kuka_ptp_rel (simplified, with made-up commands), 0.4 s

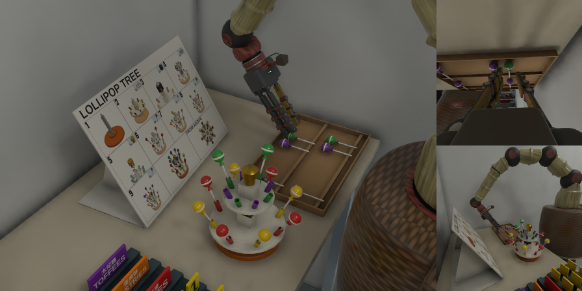R joints 18 51 28 63 -18 72 -17, 520 -247 59, -60 -11 -79, 17 -99 0, 32. Torso joints 334. Base. Camera -51 712 788, 53 -61 -59, -76 -65 0

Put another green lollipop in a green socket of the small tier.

PTP_REL {A1 -0.09, A2 2.56, A3 0.00, A4 -1.59, A5 -0.01, A6 -0.86, A7 0.31}
GRIP(27.8)
